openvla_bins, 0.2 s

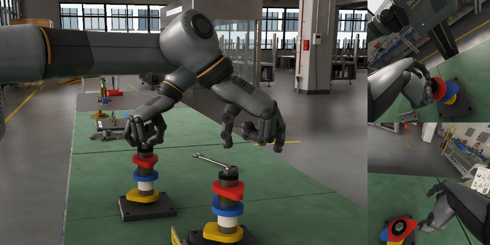R 123 39 700, 6 90 44, 93 11 -35, 48, tips 17 2 123, 27 90 125, 6 43 75, -13 40 67. L -96 62 971, -1 98 20, 89 -9 46, 5, tips 16 -30 108, 25 -60 110, 6 -45 64, -14 -43 56. Base. Camera 415, 0 -98 -20

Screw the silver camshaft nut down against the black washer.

128 128 128 128 128 128 126 128 128 128 128 128 128 128 128 128 128 128 128 129 125 128 128 73 117 20 128 129 128 128 125 128 128 128 128 128 128 128 128 128 128
